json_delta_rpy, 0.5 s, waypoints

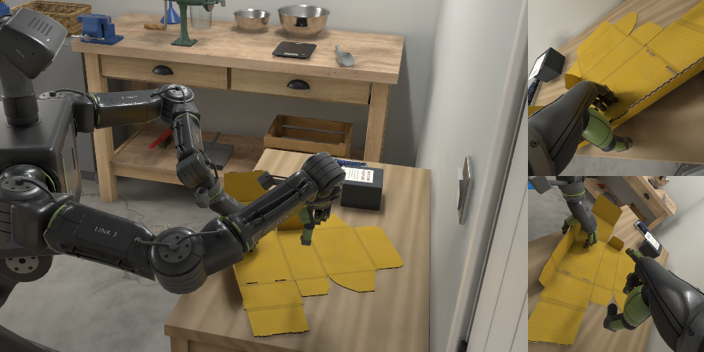R 576 -173 171, -2 -1 -100, 16 99 -2, 62, tips 16 17 107, 27 144 97, 6 44 74, -10 40 66, -21 39 60. L 455 27 19, -6 -3 -100, -100 4 6, 70, tips 15 -3 124, 21 -87 125, 3 -89 124, -13 -84 122, -26 -83 111. Base. Camera 307 -1212 871, 15 87 -47, 99 -16 3

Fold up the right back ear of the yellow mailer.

{"right": {"position": {"x": 38.5, "y": 21.0, "z": -112.4}, "rotation": {"roll": 1.1, "pitch": -1.2, "yaw": 0.4}, "thumb": {"thumb_x": -0.1, "thumb_y": 0.4, "thumb_z": -0.4}, "index": {"index_x": -0.3, "index_y": -0.7, "index_z": 0.4}, "middle": {"middle_x": 0.0, "middle_y": 0.0, "middle_z": -0.2}, "ring": {"ring_x": -0.1, "ring_y": 0.1, "ring_z": -0.7}, "little": {"little_x": 0.7, "little_y": 0.1, "little_z": -0.1}}, "left": {"position": {"x": -2.0, "y": 0.8, "z": -9.9}, "rotation": {"roll": 0.0, "pitch": 1.4, "yaw": -0.1}, "thumb": {"thumb_x": 0.3, "thumb_y": -0.5, "thumb_z": -0.2}, "index": {"index_x": 0.0, "index_y": -0.9, "index_z": 0.0}, "middle": {"middle_x": 1.0, "middle_y": 0.8, "middle_z": 1.0}, "ring": {"ring_x": 0.0, "ring_y": 0.2, "ring_z": 0.0}, "little": {"little_x": -1.4, "little_y": -3.0, "little_z": -1.3}}, "base": {"forward": 0.0, "left": 0.1, "turn_left": 0.0}}
